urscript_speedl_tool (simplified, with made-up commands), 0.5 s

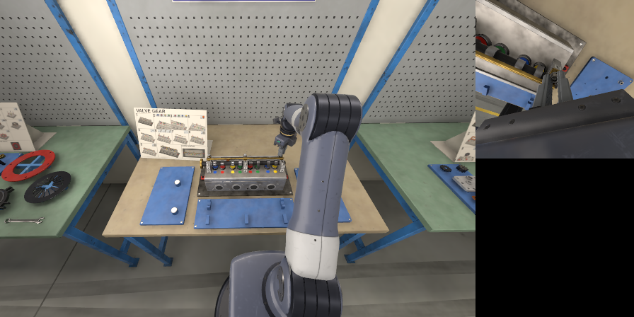R 215 599 577, -1 100 -1, 70 1 71, 12. Base. Head 0 48. Camera 778, 0 74 67, 100 0 0

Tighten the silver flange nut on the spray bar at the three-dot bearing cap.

speedl(in_tool([0.000, 0.001, -0.004, 0.00, -0.01, -0.35]), a=5)
rq_move(192)
set_base([0.000, 0.000, 0.000])
set_head([0.00, 0.00])
